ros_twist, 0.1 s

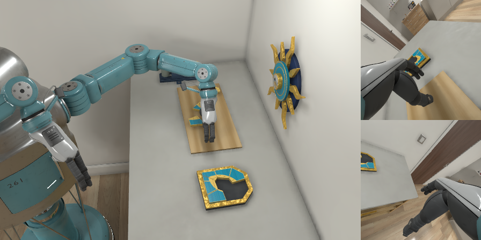R 404 66 318, 0 0 -100, 100 0 0, 96, tips 15 -12 123, 21 106 124, 4 106 125. L 408 568 73, 1 0 -100, -81 59 -1, 58, tips 15 -11 124, 24 -83 125, 7 -83 125. Camera 947 -83 966, -52 49 -70, 71 71 -2

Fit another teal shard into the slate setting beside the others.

right_twist: {linear: {x: 0.000, y: 0.000, z: 0.000}, angular: {x: 0.00, y: 0.00, z: 0.00}}
right_gripper: {position: 0.096}
right_thumb: {thumb_x: 0.000, thumb_y: 0.000, thumb_z: 0.000}
right_index: {index_x: 0.000, index_y: 0.000, index_z: 0.000}
right_middle: {middle_x: 0.000, middle_y: 0.000, middle_z: 0.000}
left_twist: {linear: {x: -0.240, y: 0.129, z: -0.005}, angular: {x: -0.02, y: 0.03, z: 0.23}}
left_gripper: {position: 0.058}
left_thumb: {thumb_x: 0.000, thumb_y: 0.000, thumb_z: 0.000}
left_index: {index_x: 0.000, index_y: 0.000, index_z: 0.000}
left_middle: {middle_x: 0.000, middle_y: 0.000, middle_z: 0.000}
